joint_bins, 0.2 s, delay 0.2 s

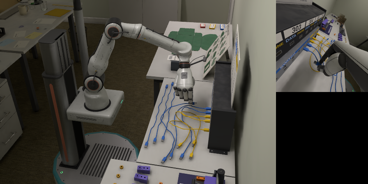R joints -12 17 98 -65 82 98, 644 -17 95, 17 1 -99, 1 -100 0, 1, tips 21 49 177, 23 78 178, 9 65 89, -15 61 80, -31 59 73. Torso joints 356. Base. Camera 745 -1514 1144, -22 81 -55, 97 24 -3

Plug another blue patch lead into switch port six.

129 137 116 126 133 127 0 128 128 128 128 128 128 128 128 128 128 128 128 128 128 128 128 128 128 128
